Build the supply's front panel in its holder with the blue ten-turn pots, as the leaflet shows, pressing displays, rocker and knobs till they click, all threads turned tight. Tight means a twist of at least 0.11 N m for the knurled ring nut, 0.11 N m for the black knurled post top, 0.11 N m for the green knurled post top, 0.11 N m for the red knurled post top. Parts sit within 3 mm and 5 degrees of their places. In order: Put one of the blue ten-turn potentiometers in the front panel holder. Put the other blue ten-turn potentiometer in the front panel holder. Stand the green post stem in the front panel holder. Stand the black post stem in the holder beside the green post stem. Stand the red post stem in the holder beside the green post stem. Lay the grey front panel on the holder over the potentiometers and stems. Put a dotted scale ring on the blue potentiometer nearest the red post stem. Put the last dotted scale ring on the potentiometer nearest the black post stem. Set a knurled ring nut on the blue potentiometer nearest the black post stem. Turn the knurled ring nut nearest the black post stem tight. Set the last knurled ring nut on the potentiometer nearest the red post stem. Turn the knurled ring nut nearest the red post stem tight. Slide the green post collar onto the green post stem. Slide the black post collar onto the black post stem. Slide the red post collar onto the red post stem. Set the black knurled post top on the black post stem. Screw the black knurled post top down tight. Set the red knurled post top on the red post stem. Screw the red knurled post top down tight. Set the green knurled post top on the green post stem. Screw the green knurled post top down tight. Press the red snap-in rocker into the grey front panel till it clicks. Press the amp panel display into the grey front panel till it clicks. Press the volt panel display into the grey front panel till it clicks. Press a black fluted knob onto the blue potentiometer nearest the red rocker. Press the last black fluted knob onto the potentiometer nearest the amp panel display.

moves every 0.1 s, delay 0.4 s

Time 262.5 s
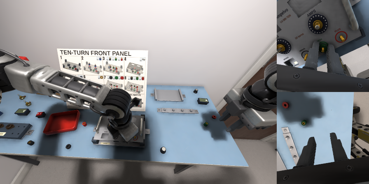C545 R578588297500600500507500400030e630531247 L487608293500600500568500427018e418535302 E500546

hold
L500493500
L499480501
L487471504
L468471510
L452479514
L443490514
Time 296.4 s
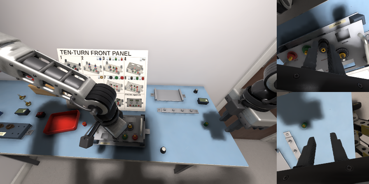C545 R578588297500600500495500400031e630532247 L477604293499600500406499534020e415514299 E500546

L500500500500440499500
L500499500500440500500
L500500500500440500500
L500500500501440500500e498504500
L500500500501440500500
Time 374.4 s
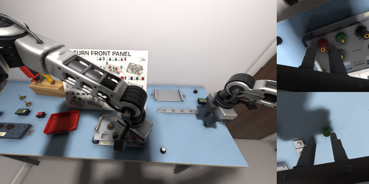C545 R579610314500600500498500400031e626540261 L497605292500600500419500558019e433519306 E500546

hold
L500500500500500500487
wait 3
L500500500500511500500
L500500500500528500500
L500500500500541500500e503496499
L500500500500545501500
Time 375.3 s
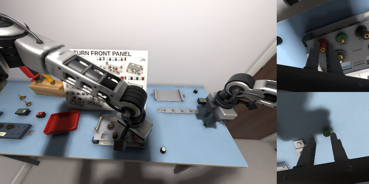C545 R579610314500600500498500400031e626540261 L497605292500600500420500560014e433519306 E500546

L500500499500546501500
L500500500500546500500
L500500500500535500510
L500500500500517500504
L500500500500492500500
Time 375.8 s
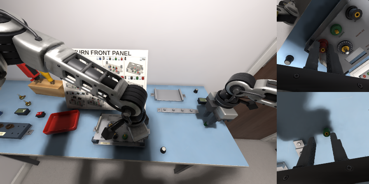C545 R579610314500600500498500400031e626540261 L497604292500600500483500599015e434518306 E500546

L500500500500466500500e501499500
L500500500500450500500
L500500500500445500500
L500500500500445500500
L500500500500445500500e500500500
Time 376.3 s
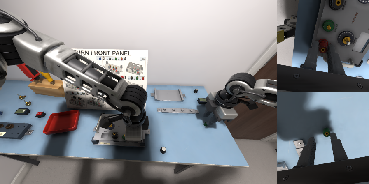C545 R579610314500600500498500400031e626540261 L497604292500600500474500597019e434518306 E500546

L500500500500445500500
L500500500500445500500
L500500500500444500500
L500500500501444500500
L500500500501445500500e500501500
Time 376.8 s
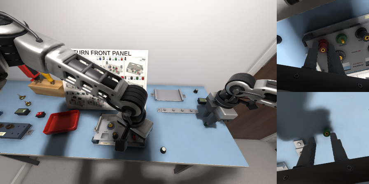C545 R579610314500600500498500400031e626540261 L497604292500600500404500527019e433519306 E500546

L500500500500445500500
L500500500500457500500
L500500500500479499500
hold
L500500500500500500500
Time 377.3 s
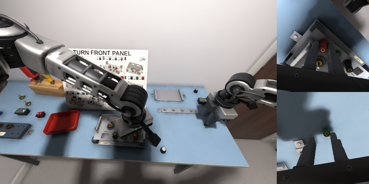C545 R579610314500600500498500400031e626540261 L497604292499600500421500439019e433520306 E500546

hold
L500500500500500500487
hold
hold
hold
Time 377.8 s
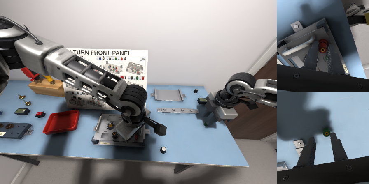C545 R579610314500600500498500400031e626540261 L497604292500600500434500425019e432520306 E500546

L500500500500513500500
L500500500500534500500
L500500500500549500500e502496500
L500500500500494500500
hold
hold
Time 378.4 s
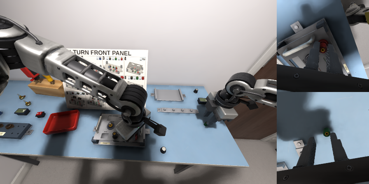C545 R579610314500600500498500400031e626540261 L497604292500600500419500442015e432520306 E500546

hold
hold
hold
L500500500500518500500
L500500500500536500500
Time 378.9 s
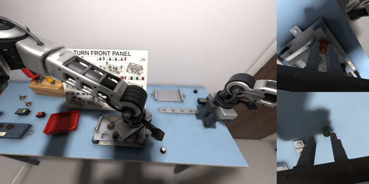C545 R579610314500600500498500400031e626540261 L497605292500600500422500438014e432521306 E500546

L500500500500544500500
L500500500500545500500
L500500500500544500500
L500500500500544500500
L500500500500544500500
L500500500500542500500
